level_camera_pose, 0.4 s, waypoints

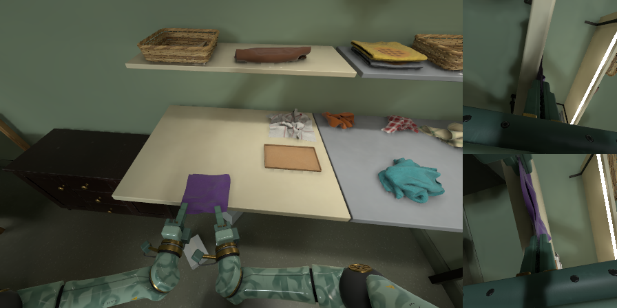R -46 576 291, -24 5 97, 1 -100 5, 3. L -161 576 302, 10 7 99, 0 -100 7, 3. Base. Head 6 46. Camera 1405, 0 72 70, 100 0 0
R489644323476505597501400505003 L460644326510507599500400507003 B500500500 E500500

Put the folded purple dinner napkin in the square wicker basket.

R488643323476508597502400509000 L460643326510509599500400509000
